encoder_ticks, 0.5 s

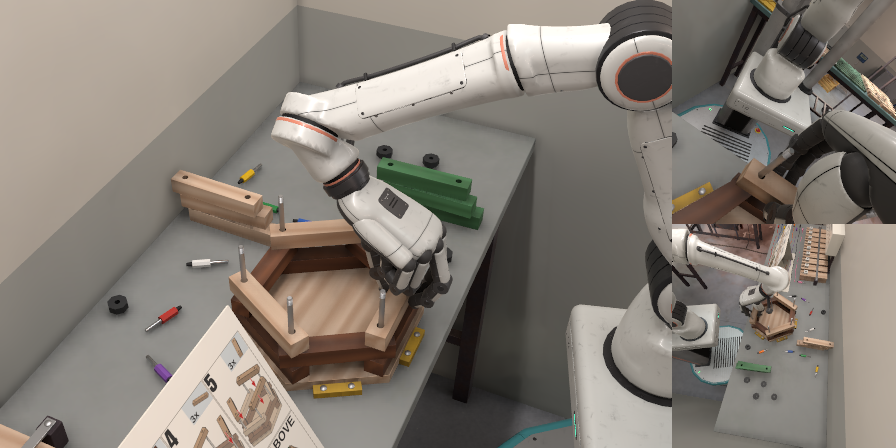R joints 2 18 98 -35 126 148, 454 5 97, -2 2 -100, -96 27 2, 28, tips 22 40 176, 34 89 178, 9 90 178, -14 60 80, -31 60 72. Torso joints 404. Base. Camera 424 879 969, 11 -75 -65, -99 -15 0
2068,2250,3164,1648,3485,3727,28,22,40,176,34,89,178,9,90,178,-14,60,80,-31,60,72,404,0,0,2048

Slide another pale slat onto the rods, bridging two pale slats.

2067,2238,3137,1608,3550,3692,45,22,33,176,34,99,178,9,100,178,-14,58,88,-30,56,79,404,0,0,2048
